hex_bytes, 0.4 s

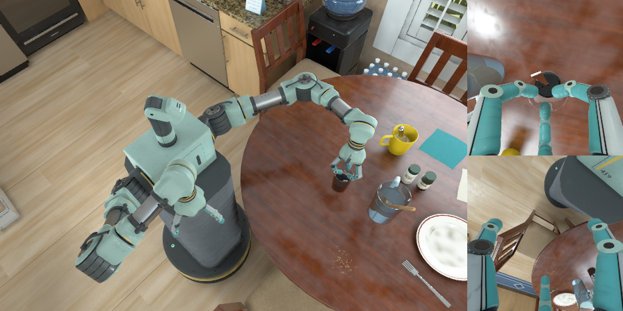R -193 948 389, 0 100 0, 70 0 71, 142, tips 0 -82 147, 71 41 147, -71 41 147. L 348 1175 634, -10 96 -25, -99 -9 6, 25, tips 0 21 133, 18 -10 133, -18 -10 133. Camera 2221, -7 84 53, 100 8 0

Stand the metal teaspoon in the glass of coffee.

80080080080080080000080080080080080080080080080087F82A61880080080094B8008E785D8B878985873179285E
